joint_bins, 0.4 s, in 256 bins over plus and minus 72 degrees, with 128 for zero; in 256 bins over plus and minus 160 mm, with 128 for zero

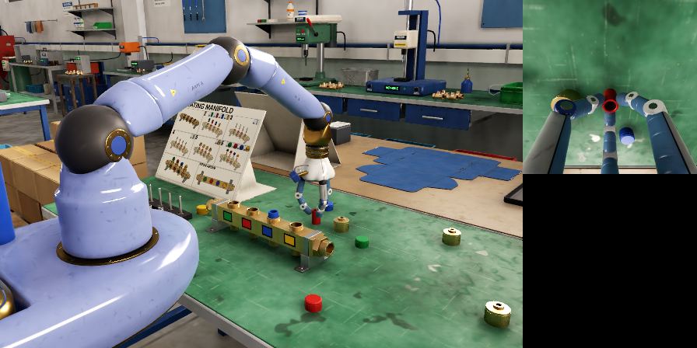R joints -11 67 -15 59 17 56 -65, 666 40 40, 0 0 -100, 50 86 0, 20, tips 0 -17 147, 16 10 147, -16 9 148. Torso joints 588. Base. Camera -260 -666 506, 68 67 -30, 69 -72 -3

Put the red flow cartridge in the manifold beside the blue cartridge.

128 128 128 128 128 128 128 5 128 136 123 118 121 121 138 122 121 128 128 128 128
